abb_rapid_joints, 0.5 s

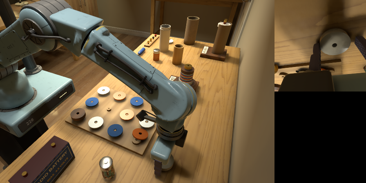R joints 0 58 2 62 -21 70 -16, 726 15 18, 1 1 -100, -1 -100 -1, 65. Torso joints 495. Camera 785 -280 473, -35 69 -63, 90 44 -2
MoveAbsJ [-0.1,58.0,2.3,62.1,-21.0,69.8,-16.3], vmax, fine, tool0;
g_MoveTo 65.0;
Set_torso [494.6];

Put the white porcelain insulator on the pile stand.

MoveAbsJ [-0.1,58.1,2.3,61.9,-21.0,69.9,-16.3], vmax, fine, tool0;
g_MoveTo 48.1;
